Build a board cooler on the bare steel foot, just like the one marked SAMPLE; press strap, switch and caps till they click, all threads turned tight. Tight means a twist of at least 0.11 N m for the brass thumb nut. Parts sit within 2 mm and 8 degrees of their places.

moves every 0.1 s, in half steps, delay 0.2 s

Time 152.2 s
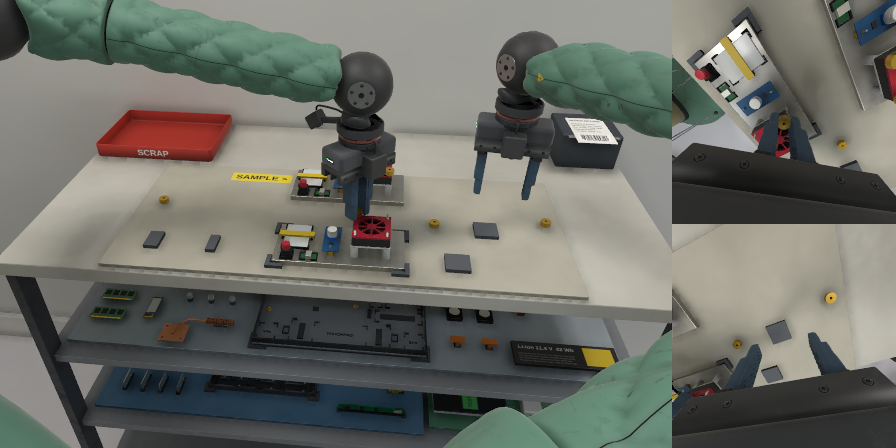C535 R569621445500600500597500476066e614551327 L509626437500600500584500554016e384547433

L498496499498614499500
L498496499500612500500e508532507
L498496499501612498500
L498496499501614498500e508534507
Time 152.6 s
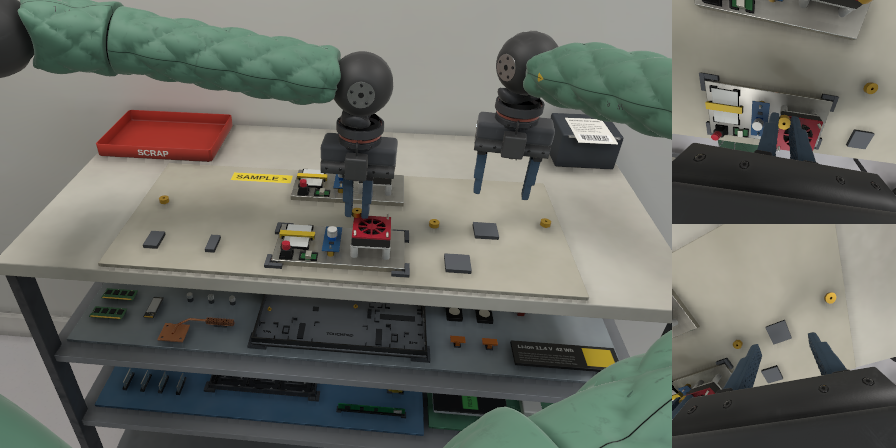C535 R569621445500600500597500476066e614551327 L509626437500600500596500474016e384553435

L498496499500614500500
L499496497500612500500e509530505
L499496497500614500500
L499496497500614500500e507526504
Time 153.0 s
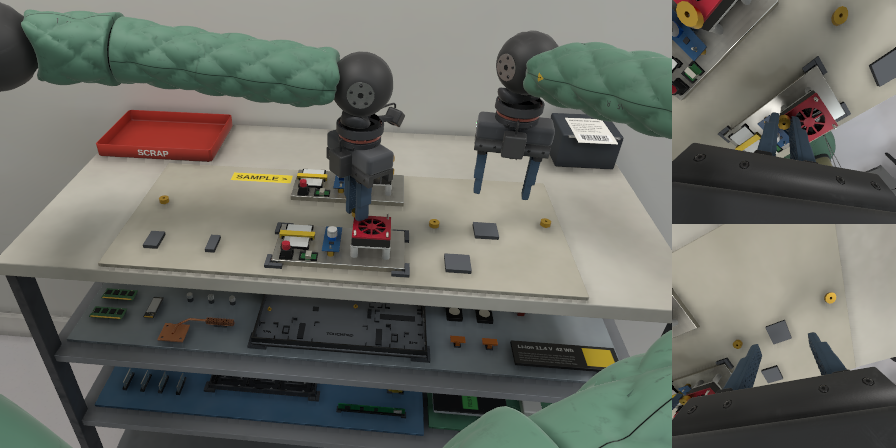C535 R569621445500600500597500476066e614551327 L509626437500600500546500411016e383558436

L498496499498614499500
L498496499498614499500e507528504
L498496499500614500500
L499496497500612500500e508520502
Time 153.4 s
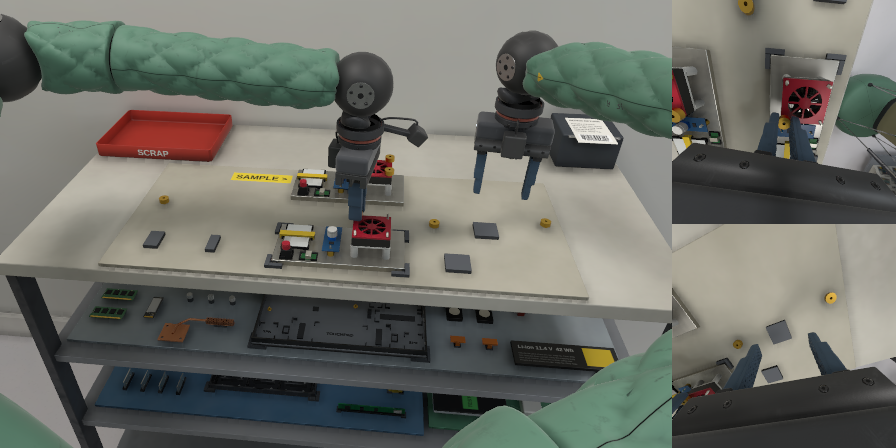C535 R568621445500600500597500476066e614551327 L509626437500600500465500406016e383562437

L499496497500614500500
L499496497500614500500
L499496497500614500500e508524502
L499496497498614499500
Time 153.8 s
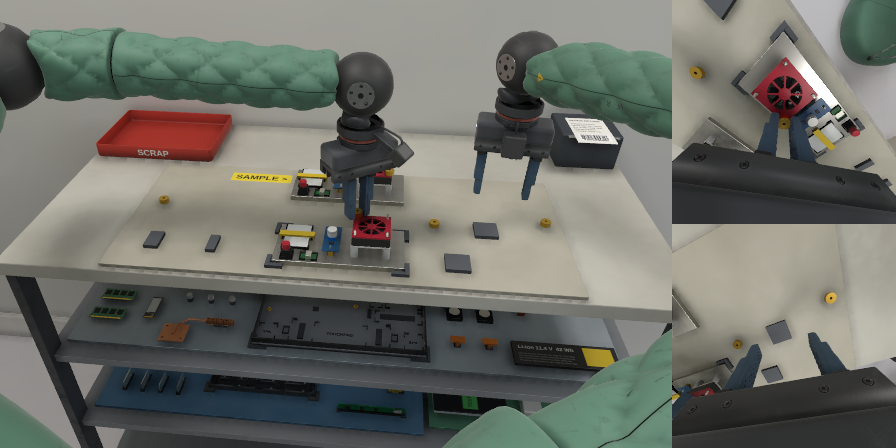C535 R568621445500600500597500476066e614551327 L509626437499600500407500463016e383565437

L499496497498614499500e508522502
L497496498500614500500
L498496496500616500500e506516501
L499496497500614500500
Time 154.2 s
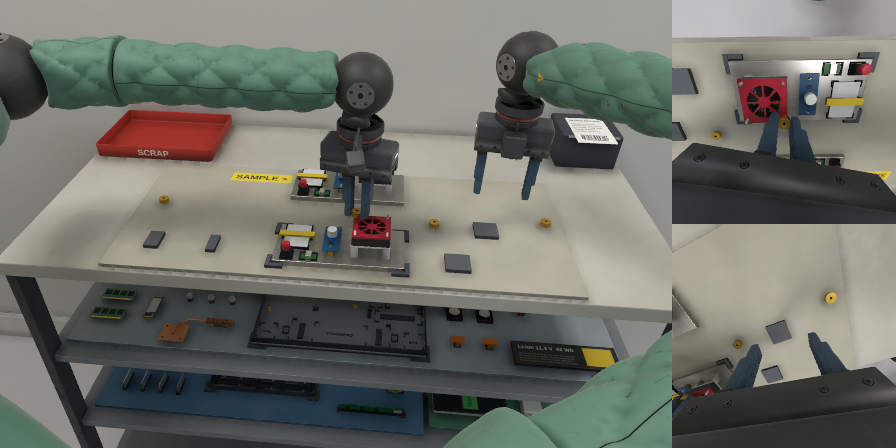C535 R569621445500600500597500476066e614551327 L509626437500600500410500544016e383568437

L499496497500606500500e506518501
L499496497498566499500
L497496498498524499500
hold
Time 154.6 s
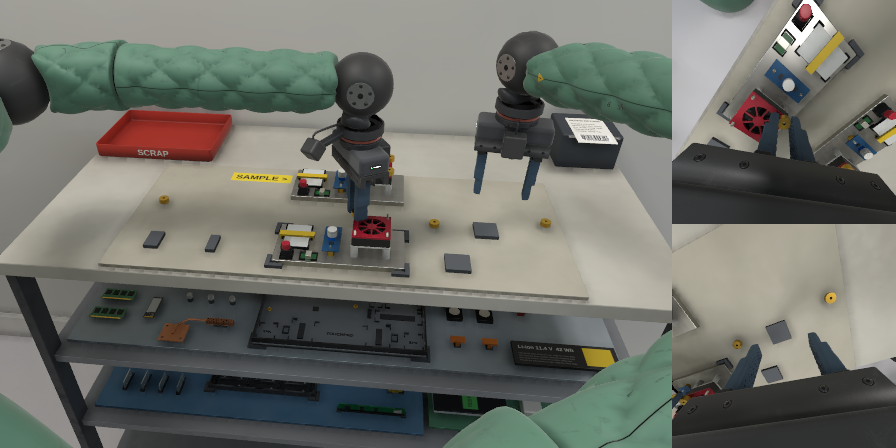C535 R569621445500600500597500476066e614551327 L509626437500600500471499596016e383570438

hold
hold
L499496497500500500510
L499496497500500500508
hold
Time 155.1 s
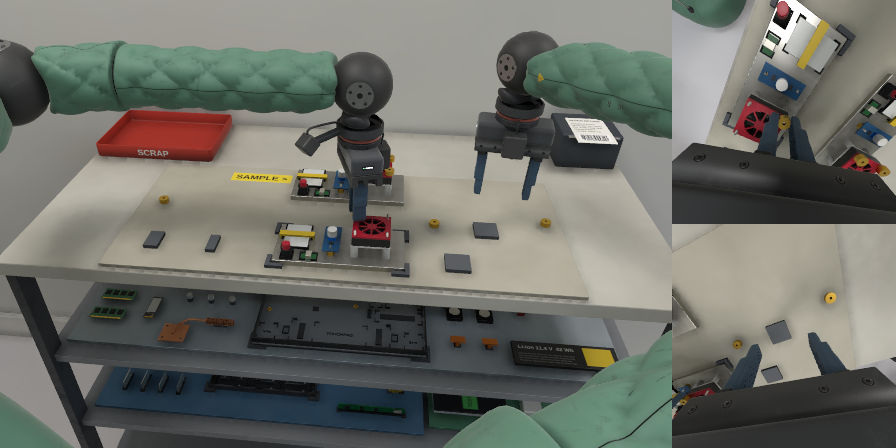C535 R569621445500600500597500476066e614551327 L509626437500600500482500598016e382571438

L498496499
L497496498500492500500
L497496498500454500500
L498496499500412500500e507502500
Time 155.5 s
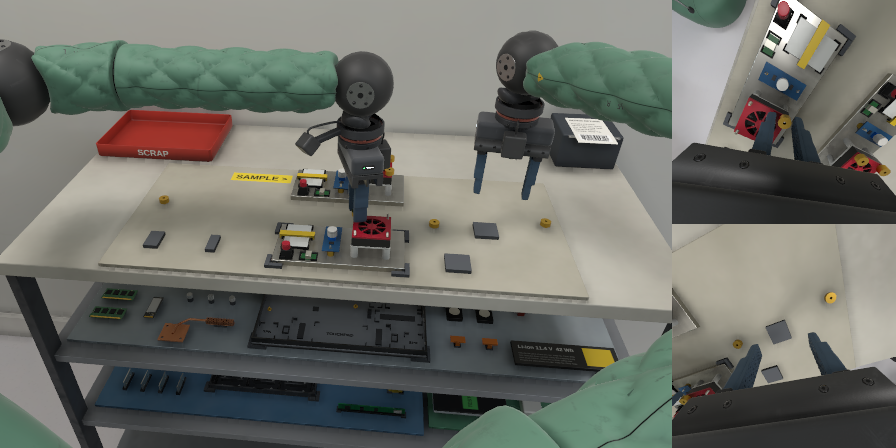C535 R569621445500600500597500476066e614551327 L509626437500600500482500598024e383571438

L498498499500392500500e510494499
L498498499500388500500
L497496498500388500500e510496499
L497496498500386500500
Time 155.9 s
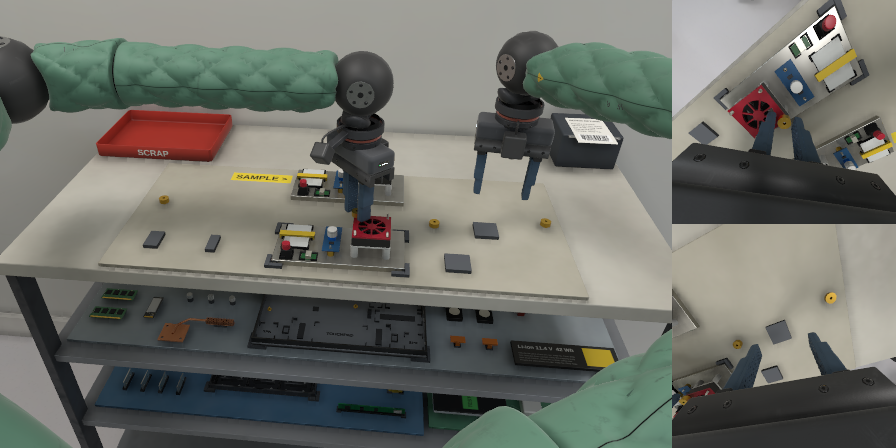C535 R569621445500600500597500476066e614551327 L509626437500600500434500575024e383569438

L498496499500386500500e510494499
L498498499500386500500
L498496499502386501500e510494499
L497496498500388500500
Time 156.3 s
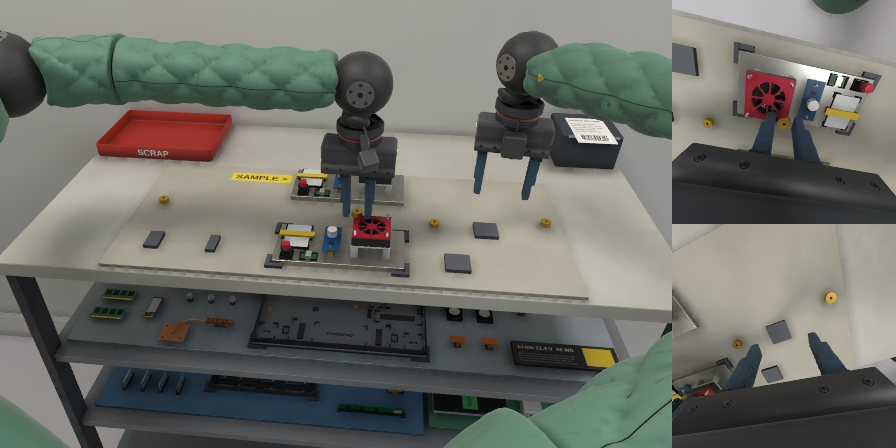C535 R569621445500600500597500476066e614551327 L509626437500600500400500503024e383567437

L498496499500388500500e513492498
L497498498500386500500
L498496499500388500500e513492498
L498496499500386500500
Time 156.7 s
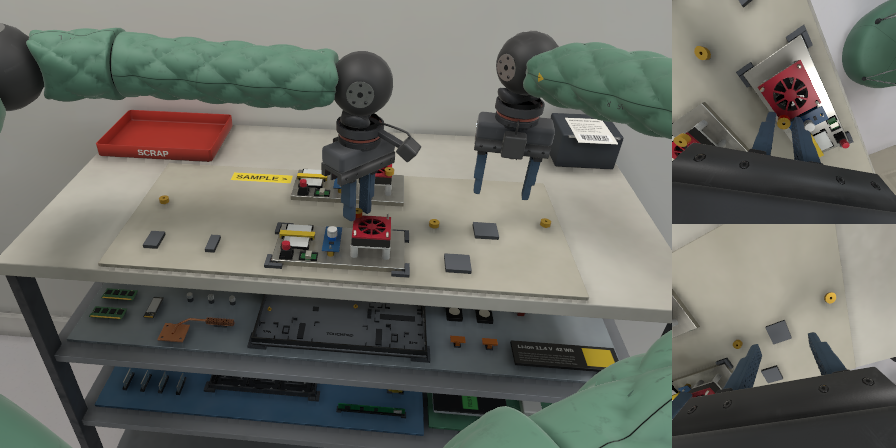C535 R569621445500600500597500476066e614551327 L509626437500600500430500428024e383564437

L498496499500386500500e513492498
L497498498500390500500
L497496498500388500500e511486497
L498496499500388500500
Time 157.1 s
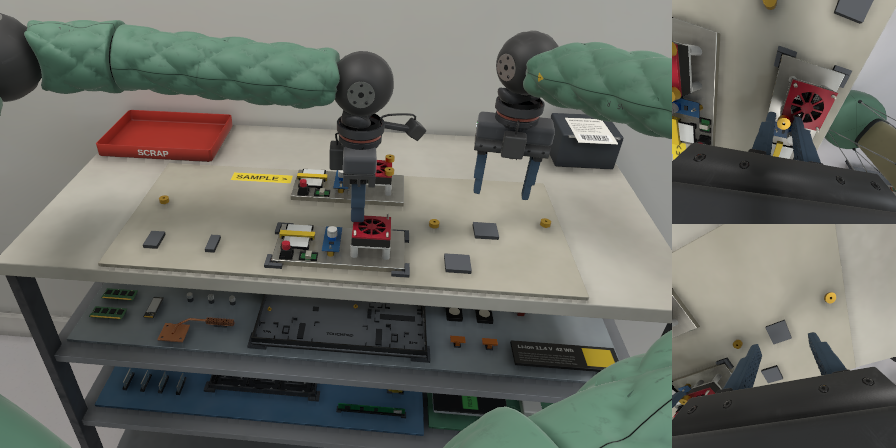C535 R569621445500600500597500476066e614551327 L509626437500600500505500400024e383561436

L498496499500386500500e514486497
L497498498500388500500
L498496499500388500500e511490497
L499496497500388500500
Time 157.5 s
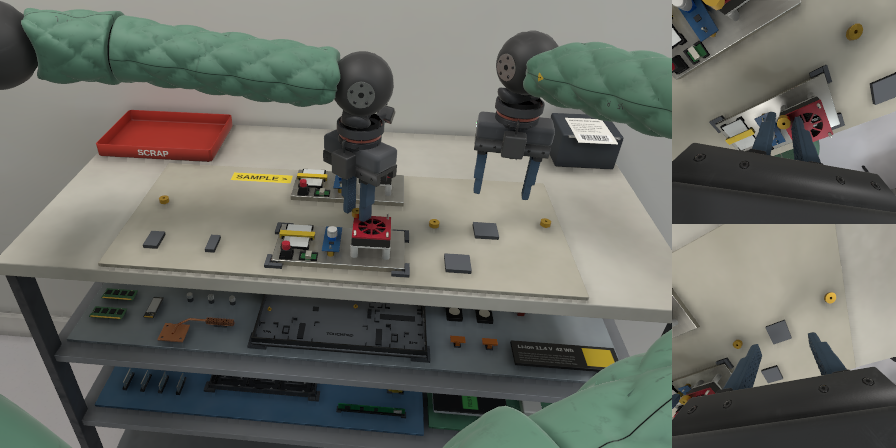C535 R569621445500600500597500476066e614551327 L509626437500600500578500437024e383556435

L499496497500388500500e512484495
L497498498500388500500
L498496499501386498500e513480494
L498496499500396500500
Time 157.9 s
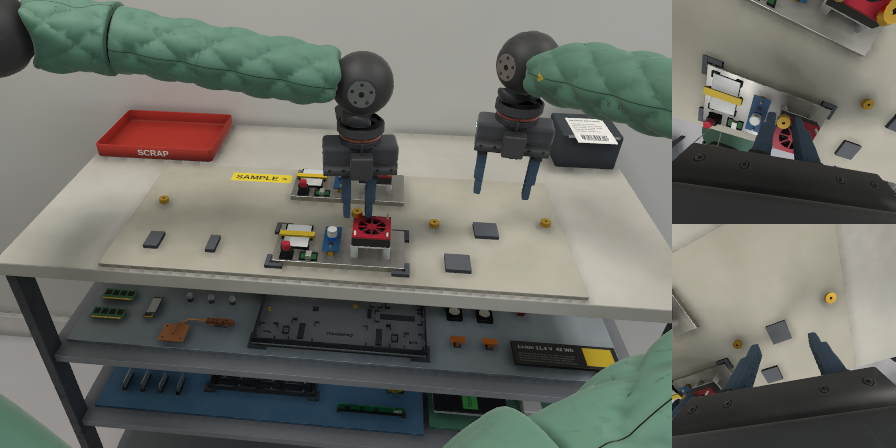C535 R569621445500600500597500476066e614551327 L509626437500600499599500513024e384551434

L498496499500434500500
L497498498
hold
hold
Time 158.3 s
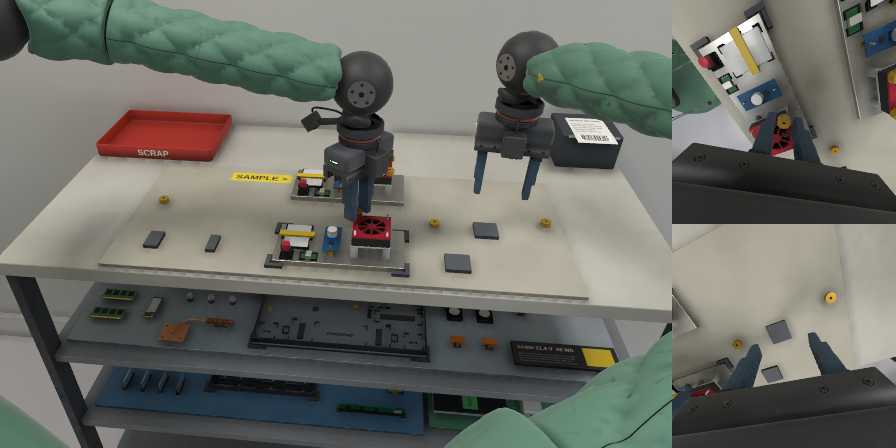C535 R569621445500600500597500476066e614551327 L509626437500600499567500574024e385546433

L498496499500500500483
hold
hold
hold
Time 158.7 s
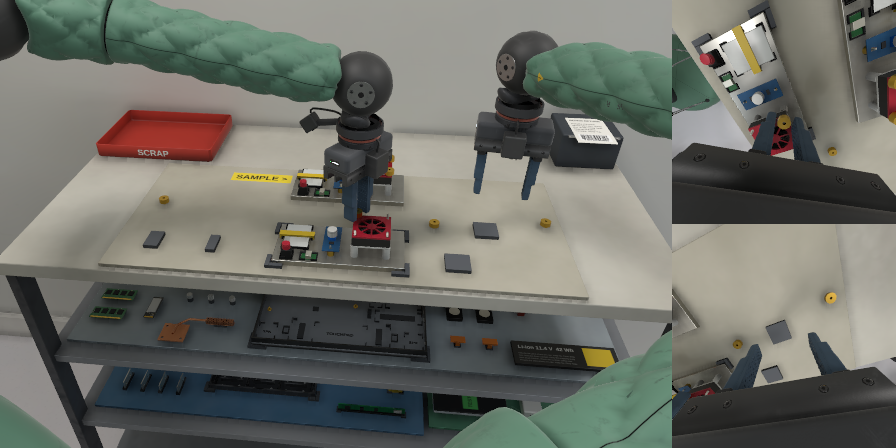C535 R569621445500600500597500476066e614551327 L509626437500600500566500575017e384546433

L498496499500508500500
L498496499500546500500e509520505
L498496499501588498500
L498496499501608498500e508536510
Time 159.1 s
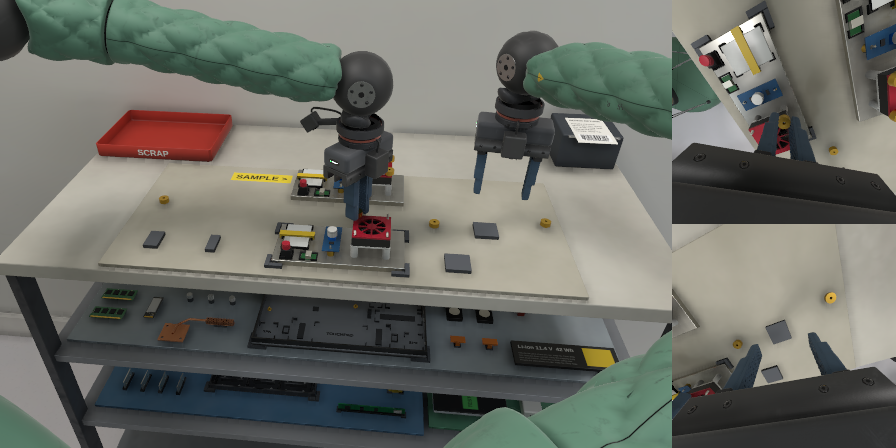C535 R569621445500600500597500476066e614551327 L509626437500600500570500571016e385546433

L498496499500612500500
L499496497500614500500e507536509
L499496497500614500500
L499496497500614500500e508534507
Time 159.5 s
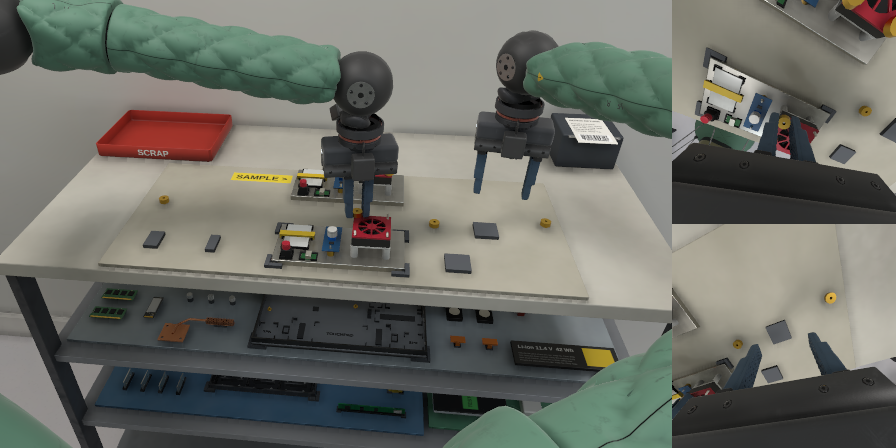C535 R569621445500600500597500476066e614551327 L509626437500600500600500501016e384551434

L498496499500612500500
L498496499500612500500e506532506
L498496499498614499500e509528505
L499496497498612499500
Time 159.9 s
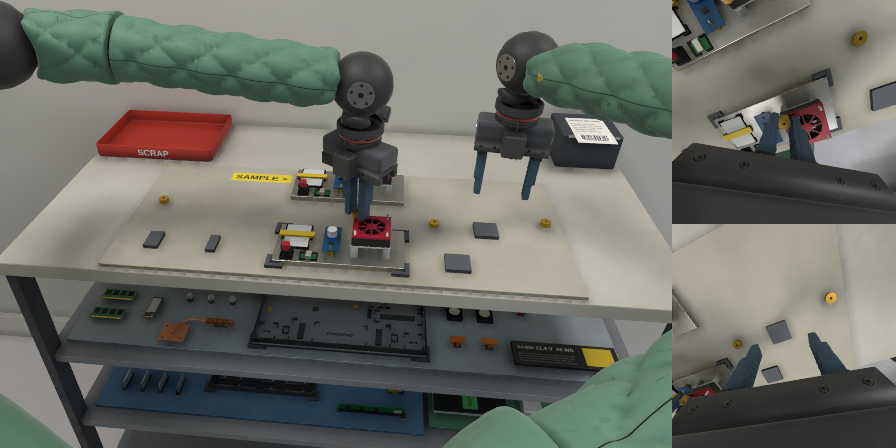C535 R569621445500600500597500476066e614551327 L509626437499600500568500427016e383556436

L498496499500616500500e509532505
L498496499500612500500e507528504
L498496499500614500500e505522503
L498496499500614500500
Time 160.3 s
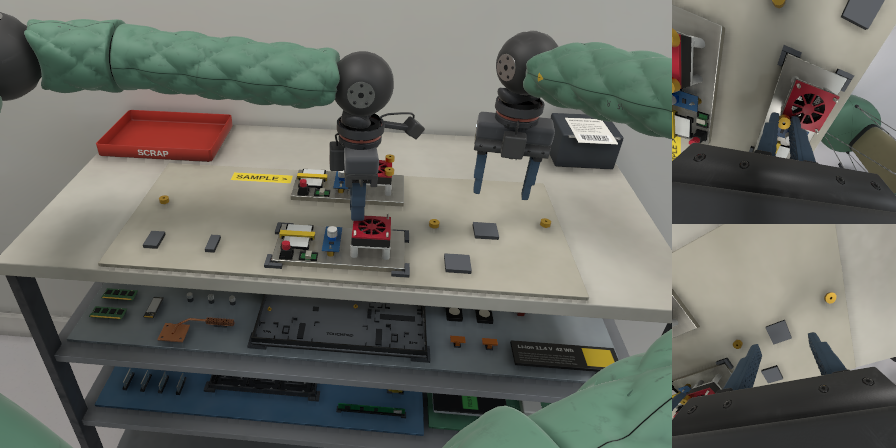C535 R569621445500600500597500476066e614551327 L509626437499600500492500400016e383561436

L498496499500616500500e510526503
L499496497498614499500
L499496497500614500500e508522502
L498496499500612500500
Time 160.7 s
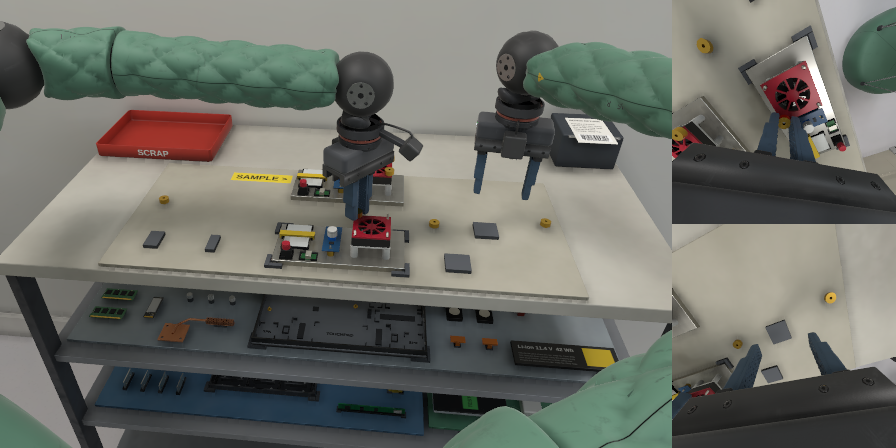C535 R569621445500600500597500476066e614551327 L509626437499600500421500439016e383564437

L498496499500614500500e508522502
L498496499498616499500
L499496497498614499500e511520502
L498496496501616498500
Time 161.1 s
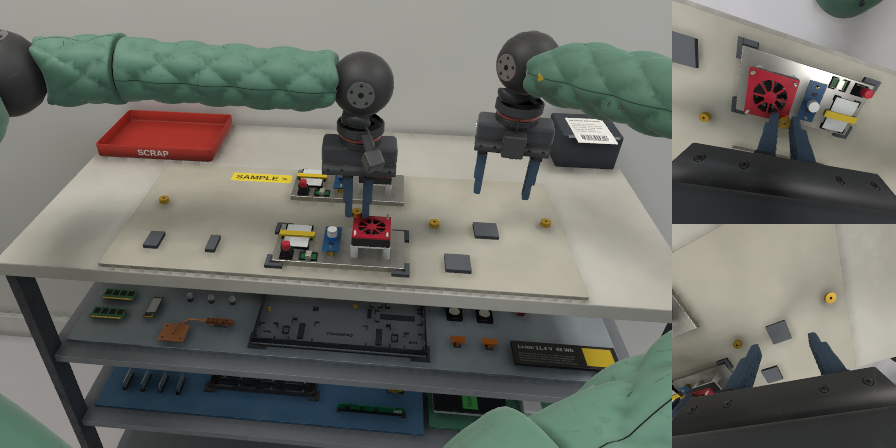C535 R569621445500600500597500476066e614551327 L509626437499600500401499516017e383567437

L499496497501614498500e506518501
L498496499500614500500
L499496497500606500500e506518501
L498498499500568500500
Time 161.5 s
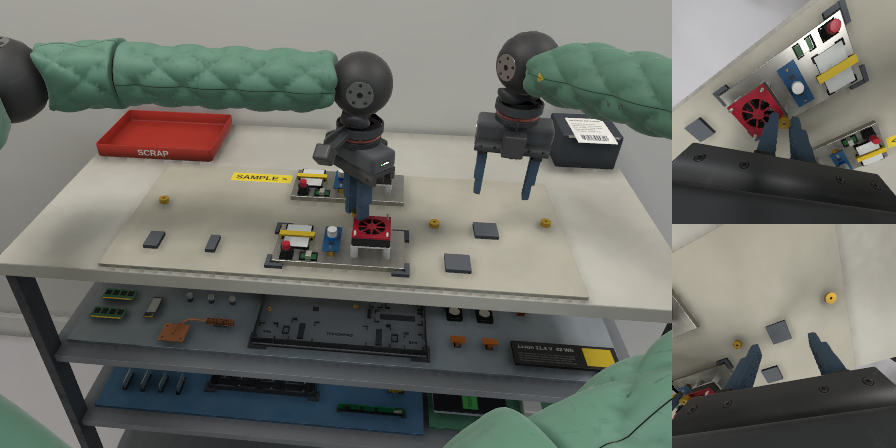C535 R569621445500600500597500476066e614551327 L509626437500600500446500584017e382570438

L497498498500526500500
hold
hold
R498496499500500500462 L497498498498500499512
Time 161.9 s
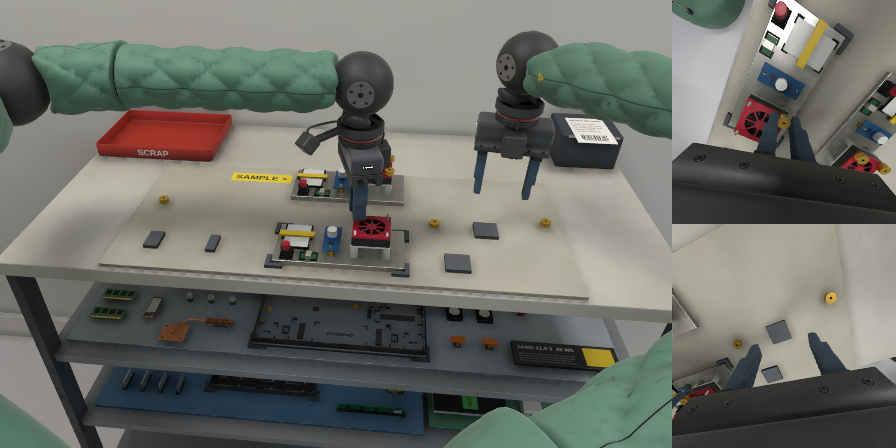C535 R569621445500600500597500476066e614551327 L509626437500600500484500599017e383571438

hold
hold
hold
R494496499 L498494499
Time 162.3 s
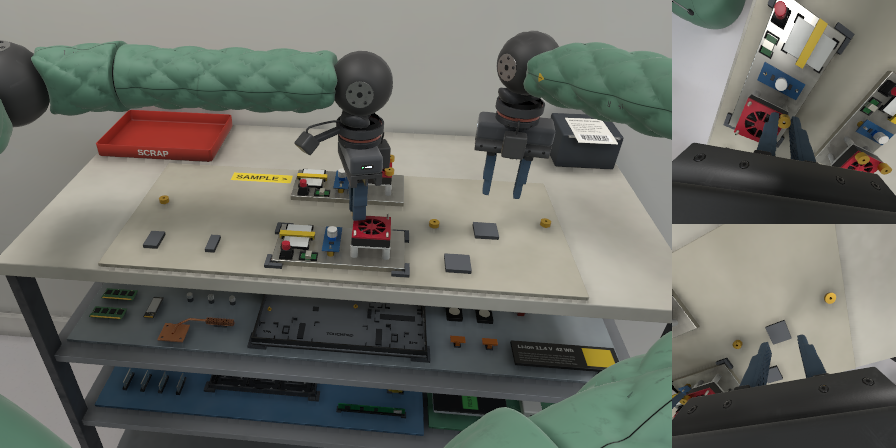C535 R569621445499600500597501476028e614551327 L509626437500600500484500599027e382571438

R481486500500494500500 L499478497
R467480501500484500500 L496460500500498500500
R447488503500474500500 L481454505500490500500
R431504506500466500500e478502545 L462456510500476500500e475480499
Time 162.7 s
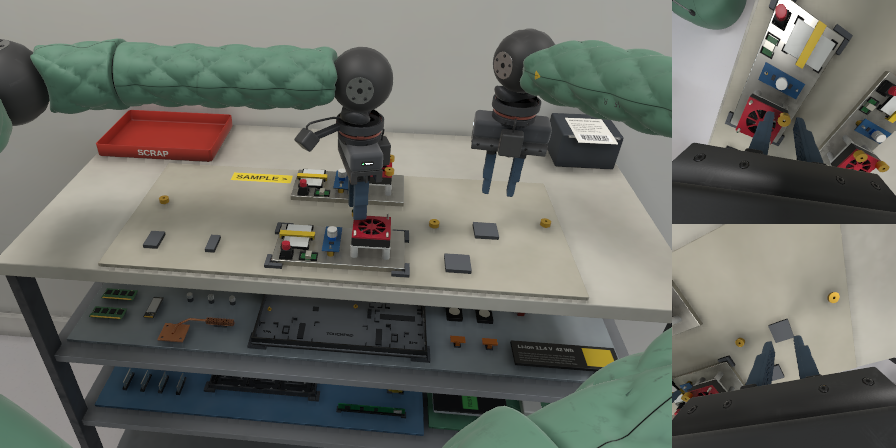C535 R566620445499600500598501479028e614551328 L509623437500600500484500599029e382571438

R426520507500462500500e475506550 L438466519500444500500e449480500
R430530505500462500500e478512549 L417476525500416500500e432488497
R435542503500462500500 L408486529500402500500e421494495
R449544504500464500500 L408490529500400500500e421494492
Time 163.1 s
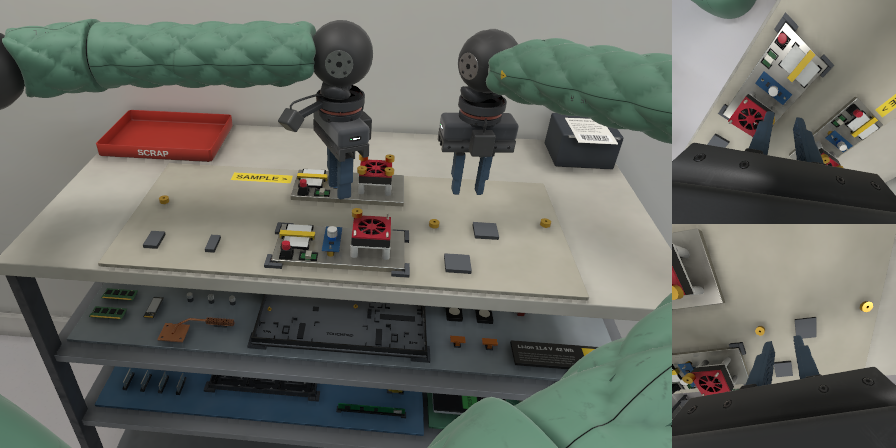C535 R553622447499600500600501504028e610550334 L500616440500600500456500590029e375565437

R467540501500474500500 L409496528500400500500
R482532499500486500500 L406500528499398502500
R492516498 L406502528499398502500e425500486
L409504528500402500500e429498483
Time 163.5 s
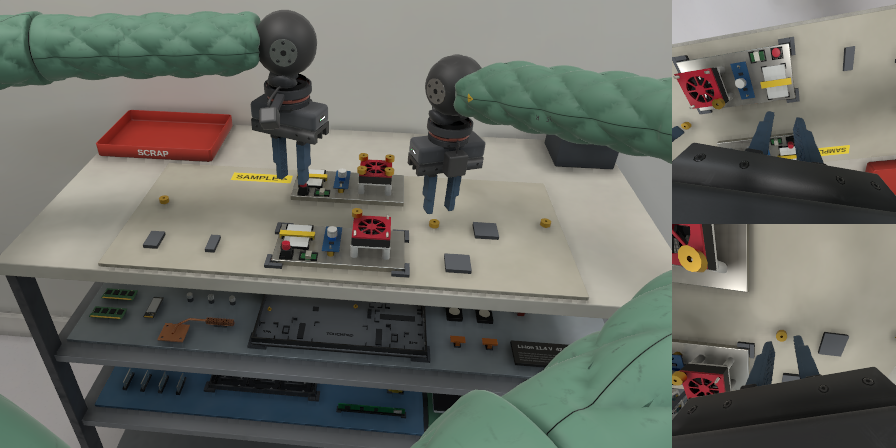C535 R544632448500600499597501526028e608553340 L481615447501600500407501537029e357563435

L408506529502402501500e431504482
L411508529499402502500e434508482
L411510529500400500500e433508479
L411514529500400500500e434510477
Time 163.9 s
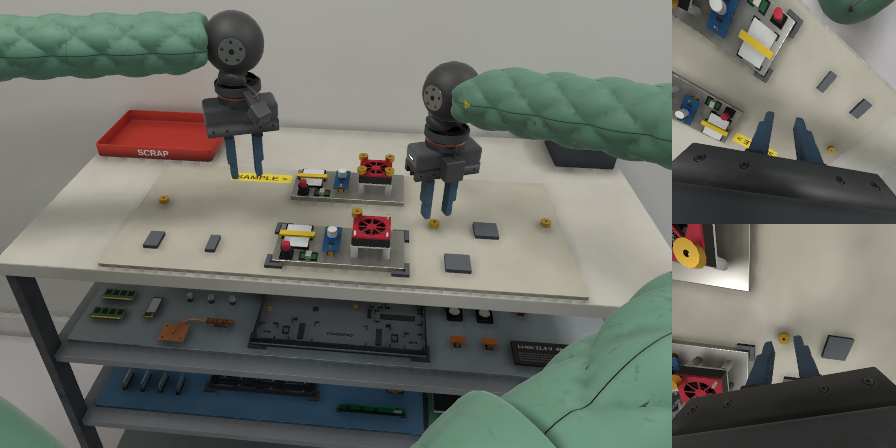C535 R543633448500600499596501527028e608554341 L461617453500600500406500465029e339562431

L409516528500400500500e435512476
L411518529500402500500e438514475
L412524527499402502500e443516475
L414530528499402502500e447518476
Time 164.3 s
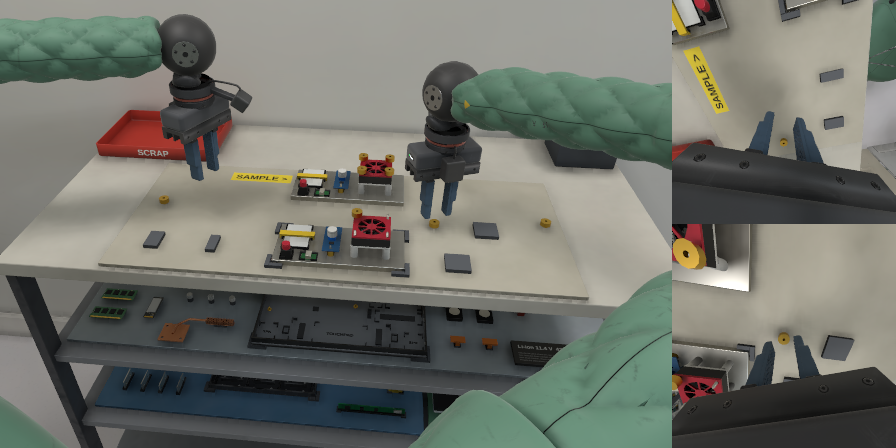C535 R543633448500600499596501527028e608554341 L443620460500600500454500411029e322563425

L425534525500418500500e457520479
L437538521500438500500e464524483
L459534510500466500500e485520494
R501498498 L479528504
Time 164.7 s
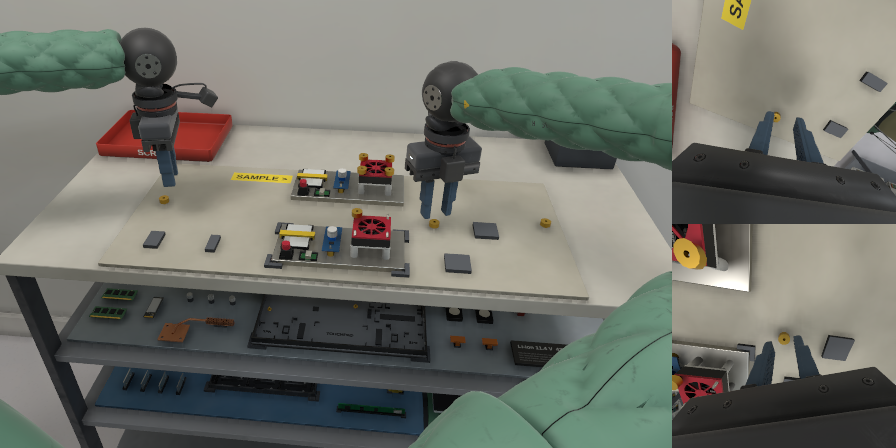C535 R543633448500600499596501526028e608554341 L426627466500600500517500401029e309565419

L496514500
L498502499
hold
hold
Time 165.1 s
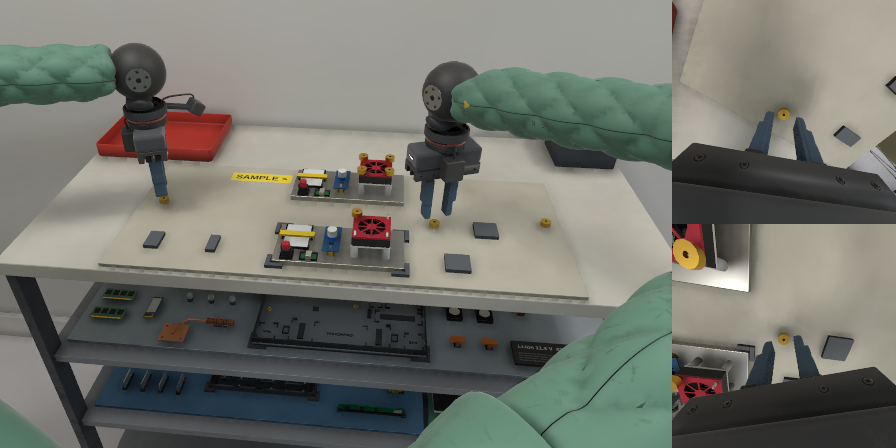C535 R543633448500600499596501526028e608554341 L422633467500600500526500404029e305568417

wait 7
L501498498
R501498498
hold
L501496498
R499496497
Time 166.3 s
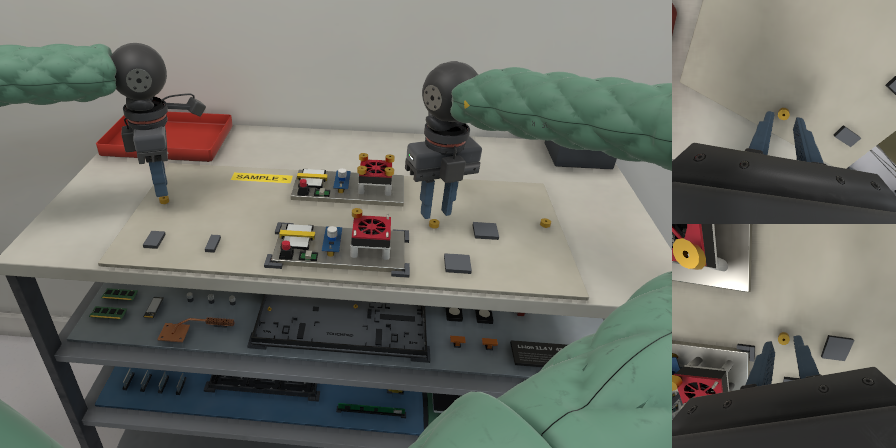C535 R543633448500600499596501527028e608554341 L422633467500600500526500403029e305568417

R499498497 L499498497
R499508497 L499508497
R499520497 L499520497
R499522497 L500524500
R499518497 L500522500
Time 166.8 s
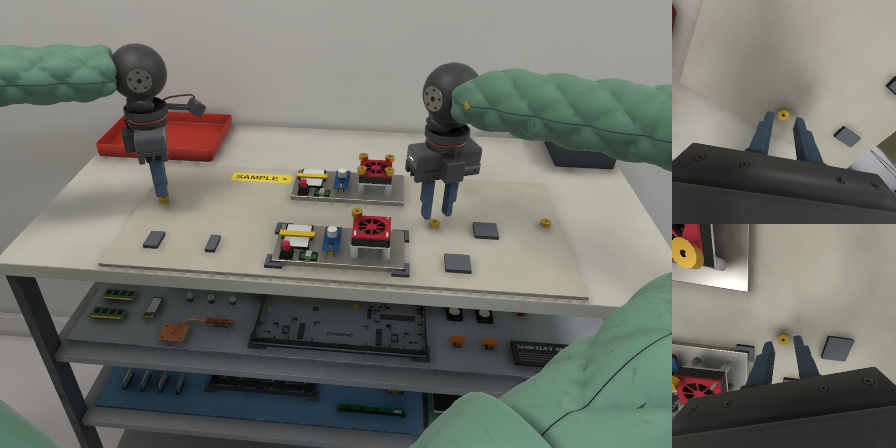C535 R544634448500600499596500527028e608555341 L422633467500600500526500403029e306568417

R499510497 L499514497
R499506497 L499506497
hold
hold
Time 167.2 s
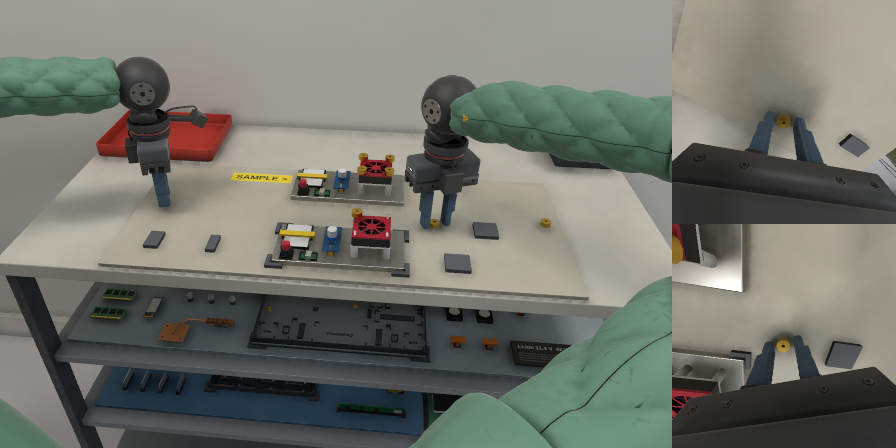C535 R544639448500600499596501527028e608557341 L422638467500600500526500403029e306571418

L499498497
hold
R498496499502500501480
hold
R501498498
R501498498
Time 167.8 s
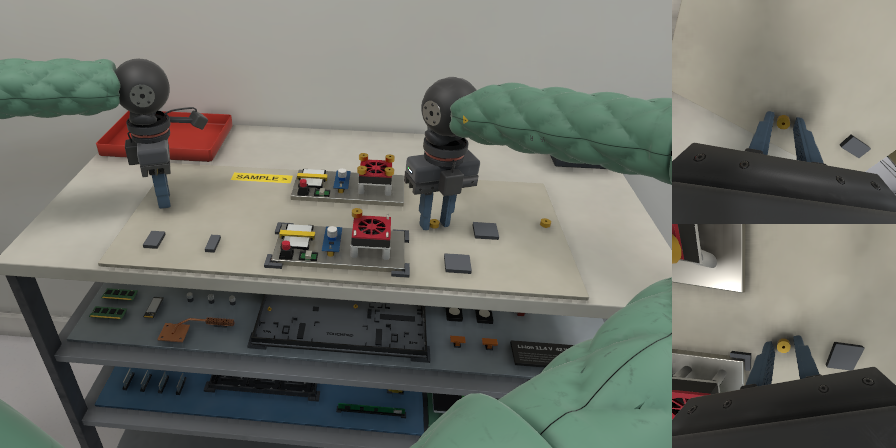C535 R543639448499600500596501527024e608557341 L422639467500600500526500403029e306571418

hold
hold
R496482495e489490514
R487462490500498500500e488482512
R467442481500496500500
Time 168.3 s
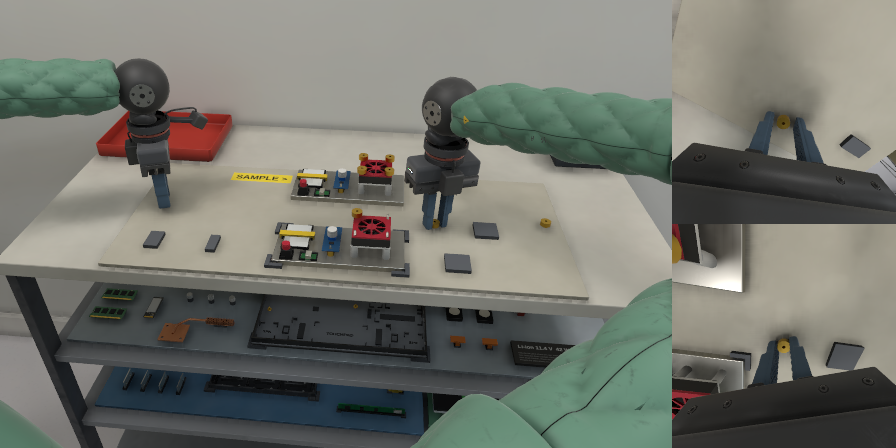C535 R543639448499600500596501527017e608557341 L422639467500600500526500403029e306571418

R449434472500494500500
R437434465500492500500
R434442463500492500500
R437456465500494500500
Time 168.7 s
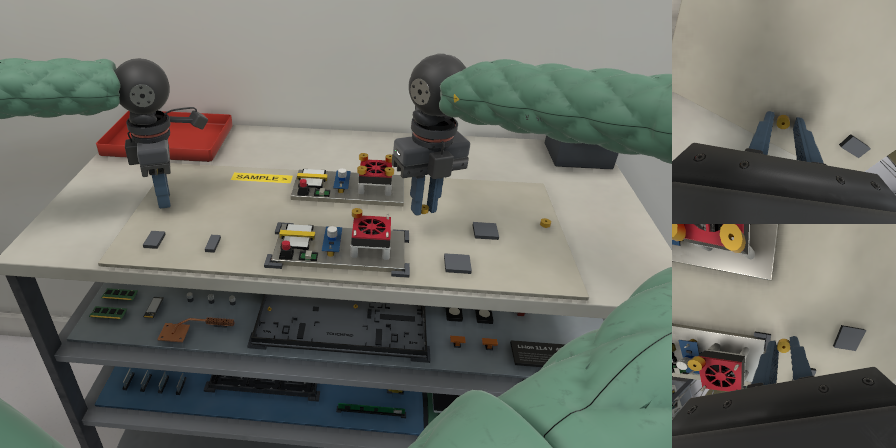C535 R536627443499600500595501530018e607552340 L422639467500600500526500403029e306571418

R444472469498496499500e483482520
R462490478
R478504487500498500500
R491514492
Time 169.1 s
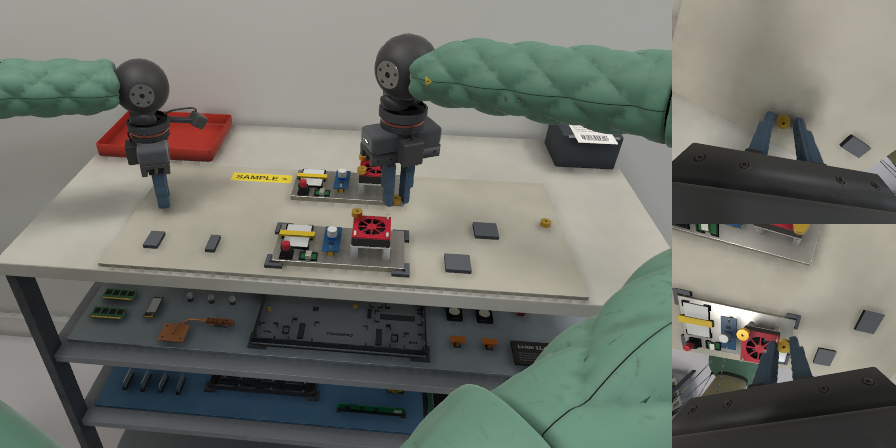C535 R523620437500600500594500533017e605547341 L422639467500600500526500403029e306571418

R499512497
R501506498
R499502497
R499500497
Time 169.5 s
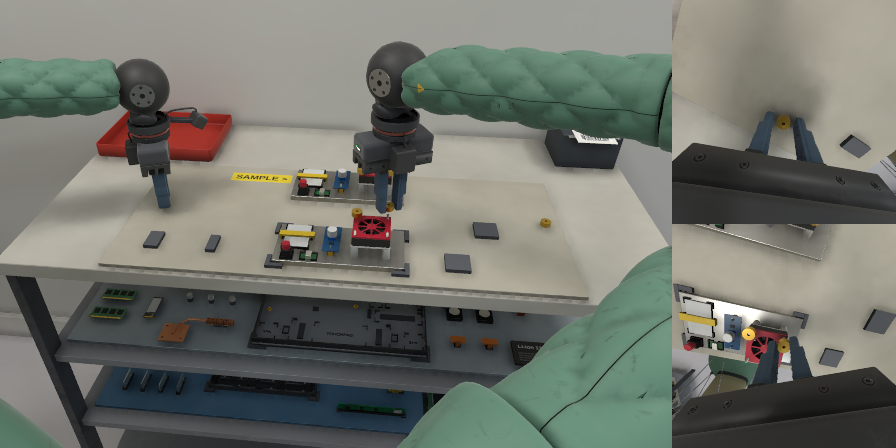C535 R522623436500600500594500534017e605547342 L422639467500600500526500403029e306571418

hold
hold
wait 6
R501502498
R500506500
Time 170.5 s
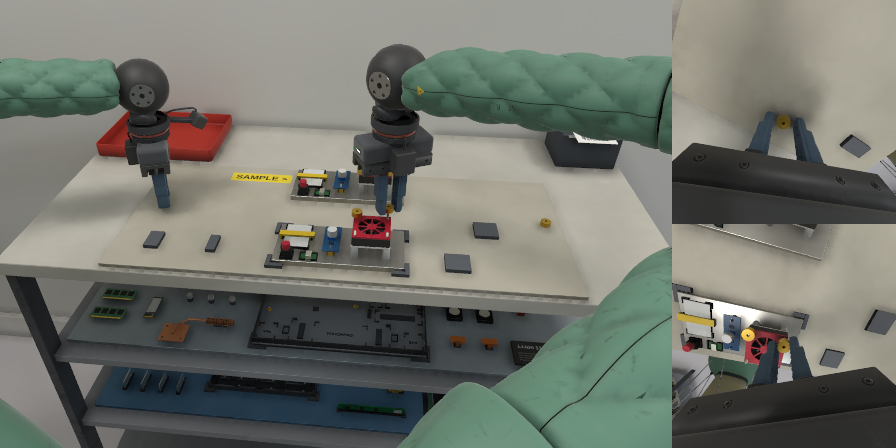C535 R521623436500600500594500534017e605547342 L422639467500600500526500403029e306571418

R498508499
R499508497
R499508497
R501506498499508502500
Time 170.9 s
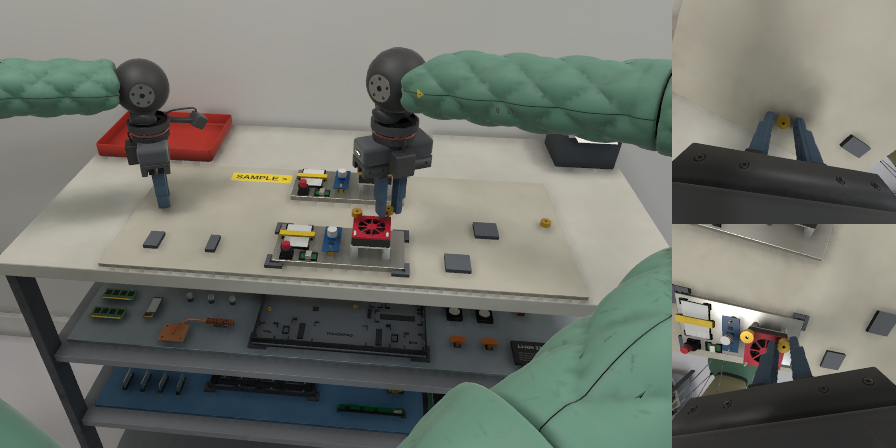C535 R521624436500600500594500534017e605548343 L422639467500600500526500403029e306571418

R498502499500544500500e490496513
R498502499500584500500
R498502499500606500500e489488510
R500502500500610500500
